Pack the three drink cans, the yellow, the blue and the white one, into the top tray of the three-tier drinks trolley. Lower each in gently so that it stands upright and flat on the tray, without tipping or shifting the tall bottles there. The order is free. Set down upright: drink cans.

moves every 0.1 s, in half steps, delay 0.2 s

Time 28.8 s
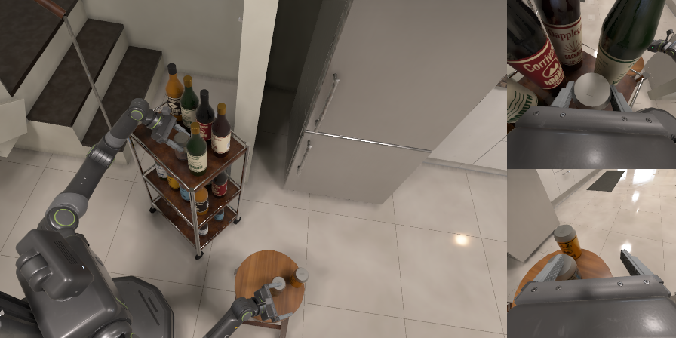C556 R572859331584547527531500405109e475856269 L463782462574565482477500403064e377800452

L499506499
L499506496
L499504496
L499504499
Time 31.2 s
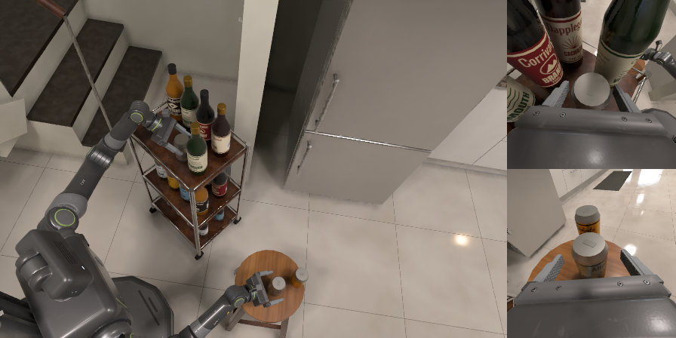C556 R565873347584546530534500406109e465860283 L463784462575564483478500403084e376802451

R510532502
R507520502501500501500
R506512500
hold
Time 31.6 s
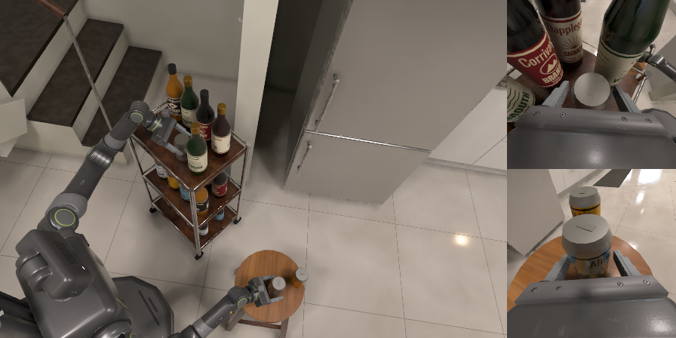C556 R568882348583547530534500406081e466860284 L463784462575564483478500403084e376802451

hold
R499498499500500500477
hold
hold
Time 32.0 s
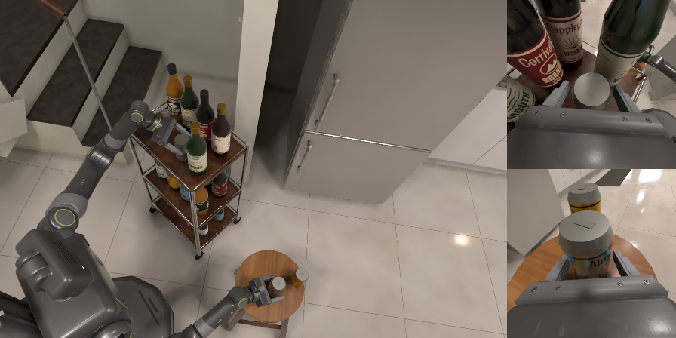C556 R569883348583547530534500406081e467859284 L463784462575564483478500403084e376802451

hold
hold
hold
hold
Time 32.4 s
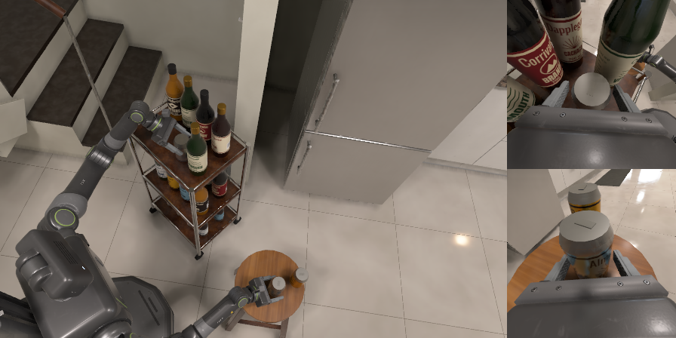C556 R569883348583547530534500406081e467859284 L463784462575564483478500403084e376802451

hold
hold
hold
hold
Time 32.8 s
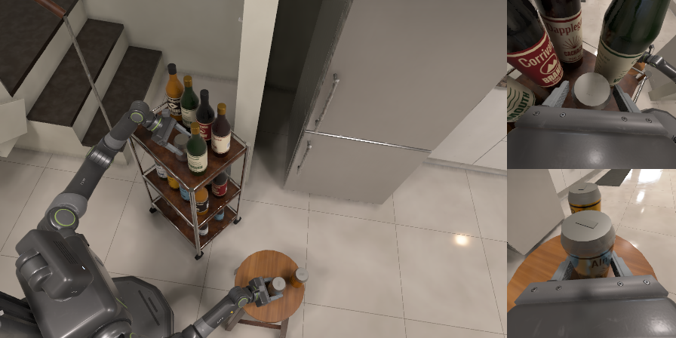C556 R569883348583547530534500406065e467859284 L463784462575564483478500403084e376802451

R500500497500500500490
hold
hold
hold
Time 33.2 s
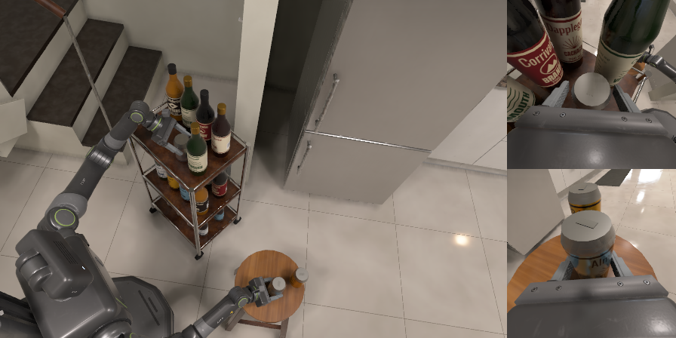C556 R569883348583547530534500406065e467859284 L463784462575564483478500403084e376802451

hold
hold
R499490499 L496490498
R499480499 L493480498
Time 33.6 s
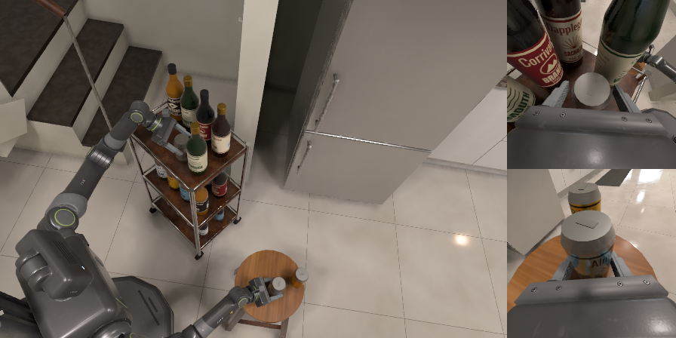C556 R569883348583547530534500406065e467859284 L463784462575564483478500403084e376802451

R498456504500494500500 L489462499
R495438510500486500500 L483444499500502497500
R492424515500478500500 L482426492
R489418521501470501500 L484414482500504497500
